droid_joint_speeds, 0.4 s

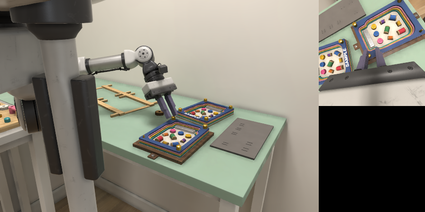R joints -44 88 80 120 58 73 51, 564 -227 55, -34 -52 -78, -82 58 -2, 21. Torso joints 543. Base. Camera -205 -377 371, 91 23 -35, 25 -97 1

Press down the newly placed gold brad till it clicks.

[-0.01, 0.04, -0.08, -0.02, -0.07, 0.05, -0.01, 0.81, 0.000, 0.000, 0.000, 0.000]
